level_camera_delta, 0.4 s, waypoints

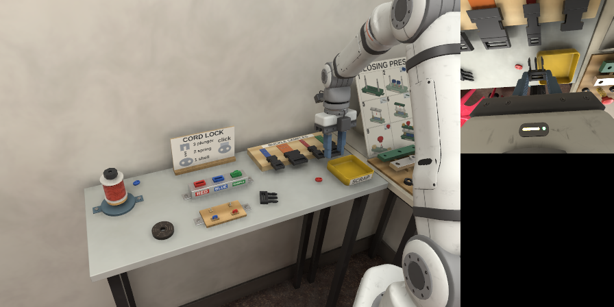R 302 534 807, 7 98 -19, 92 1 39, 35. Camera 610, 0 55 83, 100 1 0

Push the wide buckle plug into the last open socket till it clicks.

R552521542500501499465
